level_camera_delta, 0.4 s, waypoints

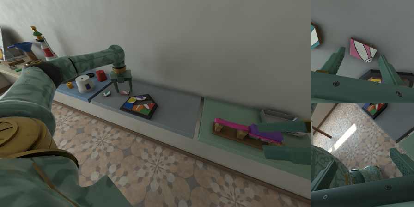R 231 207 120, -75 57 35, 62 39 68, 110. L -187 405 554, 0 100 -1, 99 0 14, 70. Camera 436, 0 68 73, 100 0 0

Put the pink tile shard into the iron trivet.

R500500500 L500513500500500500480
